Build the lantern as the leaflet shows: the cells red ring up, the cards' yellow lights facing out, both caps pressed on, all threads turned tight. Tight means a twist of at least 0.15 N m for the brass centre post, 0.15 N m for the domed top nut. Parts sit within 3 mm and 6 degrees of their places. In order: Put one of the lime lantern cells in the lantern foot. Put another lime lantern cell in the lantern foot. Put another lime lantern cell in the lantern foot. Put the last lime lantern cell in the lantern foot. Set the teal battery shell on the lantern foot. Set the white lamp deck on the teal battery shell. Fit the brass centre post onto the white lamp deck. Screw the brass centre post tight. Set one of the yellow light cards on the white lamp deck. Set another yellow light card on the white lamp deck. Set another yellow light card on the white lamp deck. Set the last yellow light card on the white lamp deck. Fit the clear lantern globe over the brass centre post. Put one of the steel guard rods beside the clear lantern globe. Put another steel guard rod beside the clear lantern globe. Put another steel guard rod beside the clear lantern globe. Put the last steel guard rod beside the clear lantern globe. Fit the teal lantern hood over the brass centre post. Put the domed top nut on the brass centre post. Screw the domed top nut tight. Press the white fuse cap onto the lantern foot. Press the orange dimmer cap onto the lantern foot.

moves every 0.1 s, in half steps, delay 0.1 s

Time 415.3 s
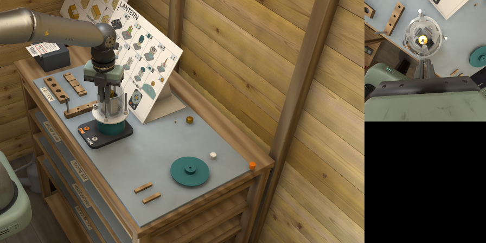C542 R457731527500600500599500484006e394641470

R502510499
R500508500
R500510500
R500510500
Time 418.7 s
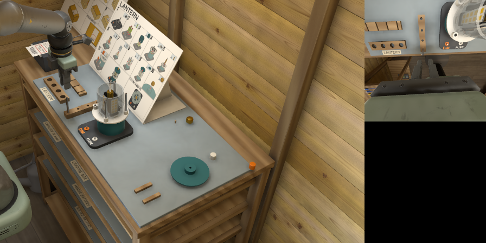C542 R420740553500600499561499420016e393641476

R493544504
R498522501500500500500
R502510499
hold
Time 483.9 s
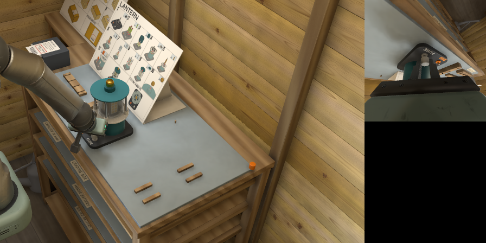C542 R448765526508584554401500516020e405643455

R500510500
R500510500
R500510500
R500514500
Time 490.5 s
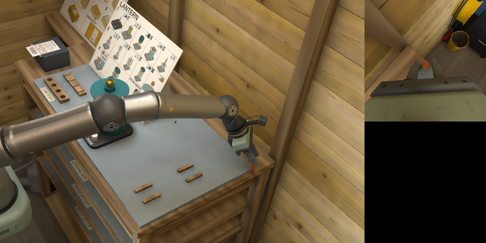C542 R581765506554584491484500401033e466700479

R500526500
R498530501
R498526501
R500518500
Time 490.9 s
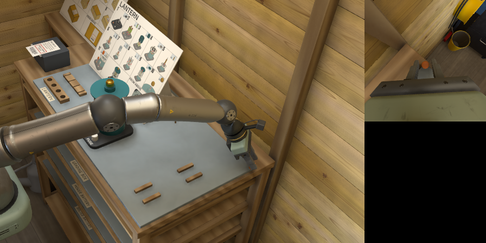C542 R581769506554583492484500401033e466701479

R500510500500500500467
hold
R500500500
hold
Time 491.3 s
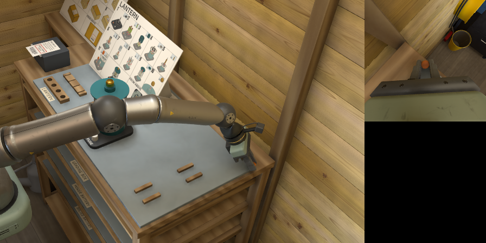C542 R581772506554583492484500401020e467701479

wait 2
R500496500
R500488500
R500476500
R500456500
R497434499
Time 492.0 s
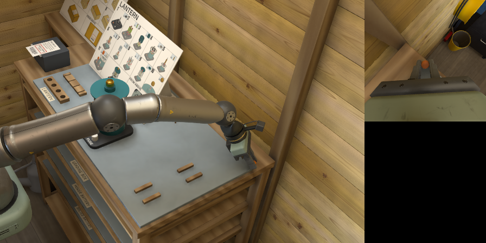C542 R581769506555583492484500401020e466700479

R479416498e480448483
R454410494
R419416488
R391432484
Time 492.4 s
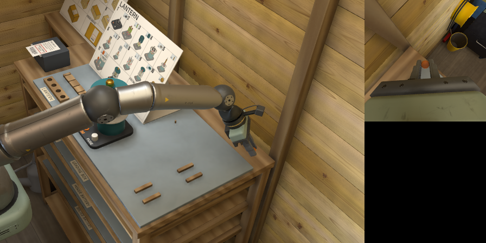C542 R576752505555583492485500401020e461688476

R366448484
R346468485
R333482487
R329492491e372418487
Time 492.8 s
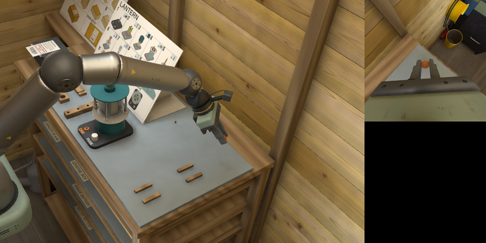C542 R547740502555583492485501401020e438660471

R332500497e375434488
R338502500
R346502507
R353502513
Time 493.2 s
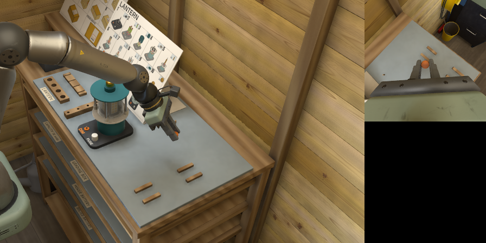C542 R510738501555583492485501401020e408644469

R362502517
R368502523
R375502528
R382502534
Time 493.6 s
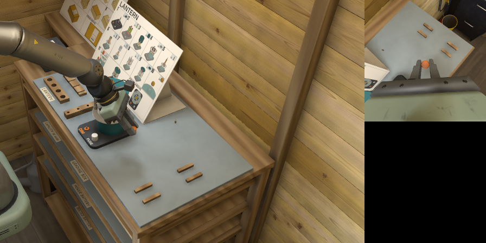C542 R479738505555583492484500401020e384640467

R390502541
R398502546
R404502549
R410500557
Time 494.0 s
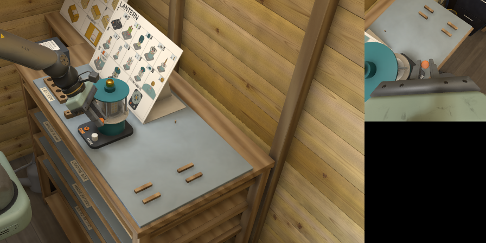C542 R454739513555583491484500401020e369640464

R422504563
R435518565
R457536565
R486560559
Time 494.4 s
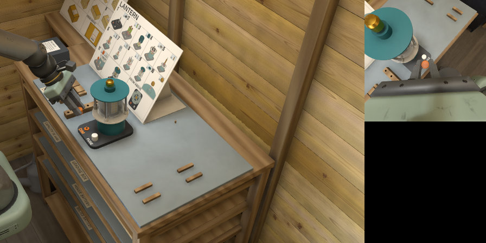C542 R437740525555583491484500401020e370640465

R512578545501500502500
R531582529
R530570514
R518544504e556516525
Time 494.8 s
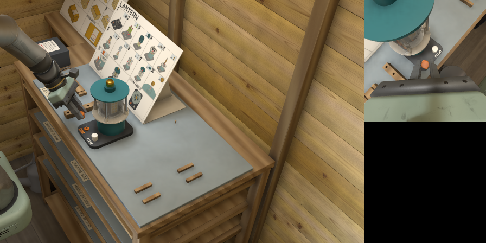C542 R438756535554584491484500401020e395642478

R507520501
R504510498
R502506499
hold
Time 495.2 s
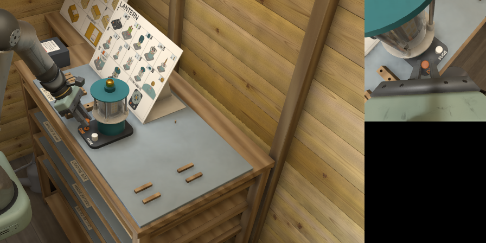C542 R441763536554584492484500401020e403645482

hold
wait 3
R500502500
R498506501
R498508501
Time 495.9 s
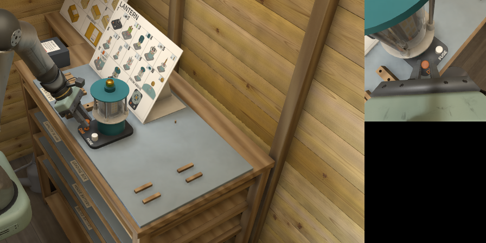C542 R441763536554584492484500401020e404645483

R498510501
R499510498
R500510500
R500510500
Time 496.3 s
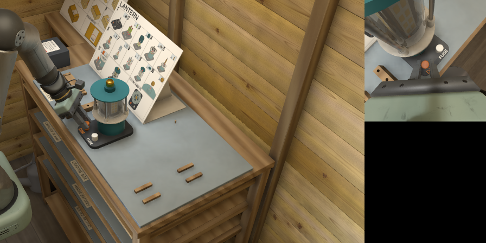C542 R440765536554584492484500401020e405646484

R500510500
R500510500
R500510500
R500514500
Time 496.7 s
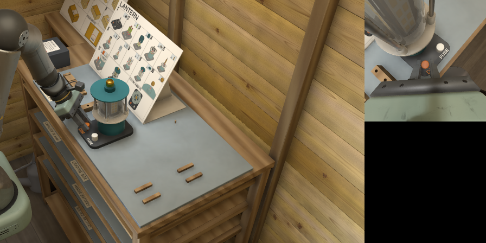C542 R440767536555583491484500401020e407646486

R500518500
R500522500
R500524500
R500526500
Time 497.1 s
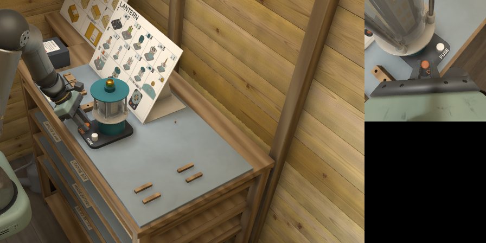C542 R440767536556583491484501401020e408647486

R501500502500500500500
R500498500499500503500
hold
hold
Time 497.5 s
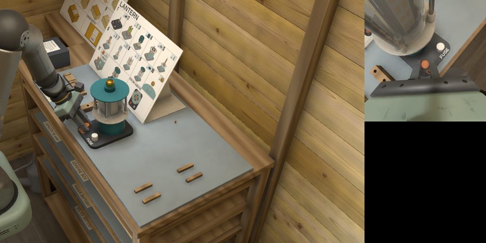C542 R440768536555583491484500401020e407647486

hold
hold
R500500500
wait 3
R500500500500500500510
R500500500500500500509
hold
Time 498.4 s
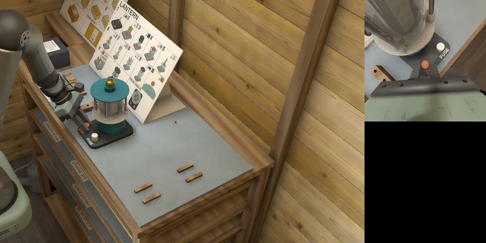C542 R440768536555583492484501401028e407647486

hold
R500498500499498503500
R500492500
R499482498501500502500
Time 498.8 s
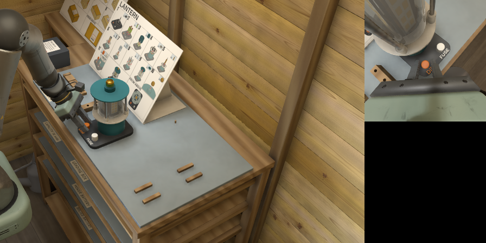C542 R440767536554584492485500401029e407647486

R491464500
R477440503500500500531
R464428505
R454424506
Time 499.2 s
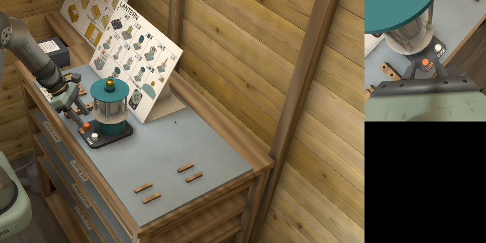C542 R437757536554584492485501401059e399643480

R457438504
R466460500
R479480498
R484494495
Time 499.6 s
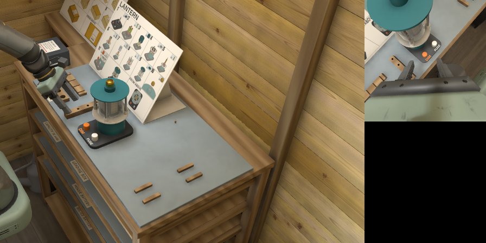C542 R428745537554584492485501401060e383640473

R488500495
R489500497
R491500496
hold
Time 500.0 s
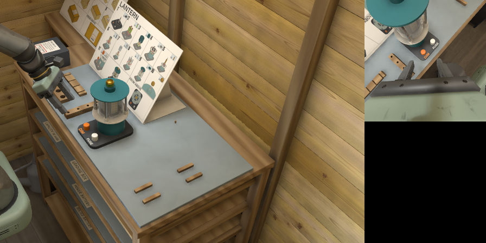C542 R425745536554584492485500401060e380640471

R497500499
hold
hold
hold
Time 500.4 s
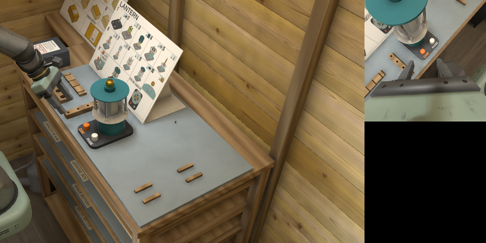C542 R425745536554584492485500401060e379640471

hold
hold
hold
hold
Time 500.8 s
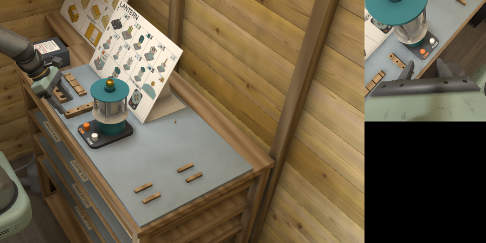C542 R425745536554584492485500401060e379640471

done
